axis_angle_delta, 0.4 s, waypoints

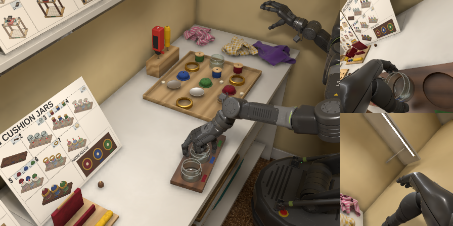R 410 -321 183, 89 -22 -41, 43 9 90, 96, tips 15 -12 123, 21 106 124, 4 106 125, -13 107 122, -28 104 102. L 391 546 48, 0 0 -100, -85 -53 0, 80, tips 14 1 124, 24 -95 125, 6 -94 125, -10 -42 58, -22 -41 54. Base. Camera 43 1491 1025, 34 -70 -63, -90 -44 0

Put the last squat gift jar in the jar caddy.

right position: 0.0 0.0 0.0; rotation: 0.57 0.76 0.32 0.9; thumb: 0.0 0.0 0.0; index: 0.0 0.0 0.0; ring: 0.0 0.0 0.0
left position: 0.2 -0.4 2.1; rotation: -0.21 0.25 -0.95 0.4; gripper: 8.4; thumb: 0.1 0.3 0.0; index: -0.1 -0.3 0.0; middle: 0.0 -0.3 0.0; ring: 0.0 0.2 0.7; little: 0.1 0.2 0.5
base: 0.0 -0.1 0.0
